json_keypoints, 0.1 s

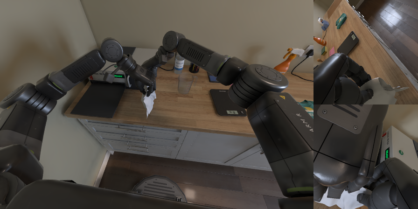R 530 116 1092, -7 0 -100, 14 99 -1, 0, tips 16 35 125, 25 49 125, 3 50 127, -13 47 122, -28 48 109. L 442 110 1100, 13 0 -99, 2 100 0, 0, tips 14 -37 124, 23 -51 125, 4 -51 126, -12 -47 121, -28 -49 109. Base. Head 8 50. Camera 70 13 1478, 63 9 -77, 14 -99 0
{"right": {"points": [537.6, 116.6, 1211.5, 528.2, 106.3, 1091.9, 531.0, 126.1, 1091.7], "thumb": [15.5, 35.4, 125.2], "index": [25.1, 49.4, 125.4], "middle": [3.3, 49.7, 127.0], "ring": [-13.0, 46.8, 122.1], "little": [-28.0, 48.5, 109.4]}, "left": {"points": [425.8, 110.5, 1219.4, 441.8, 120.5, 1100.5, 441.5, 100.5, 1100.4], "thumb": [13.9, -36.6, 123.9], "index": [22.9, -51.2, 125.3], "middle": [4.2, -51.2, 126.0], "ring": [-12.2, -46.8, 121.4], "little": [-27.6, -49.0, 109.3]}, "base": [0.0, 0.0, 0.000], "head": [0.140, 0.874]}

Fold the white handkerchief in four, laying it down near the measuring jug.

{"right": {"points": [533.0, 123.1, 1208.5, 532.9, 113.0, 1088.5, 535.9, 132.8, 1088.5], "thumb": [17.6, 61.3, 115.2], "index": [20.1, 37.2, 119.9], "middle": [4.6, 40.3, 122.2], "ring": [-13.0, 46.5, 121.9], "little": [-27.9, 48.4, 109.4]}, "left": {"points": [420.2, 118.0, 1207.7, 446.5, 128.1, 1090.6, 446.0, 108.1, 1090.5], "thumb": [17.3, -57.1, 115.6], "index": [20.4, -39.7, 120.3], "middle": [4.7, -43.1, 121.9], "ring": [-11.7, -44.8, 120.4], "little": [-27.5, -49.8, 109.3]}}
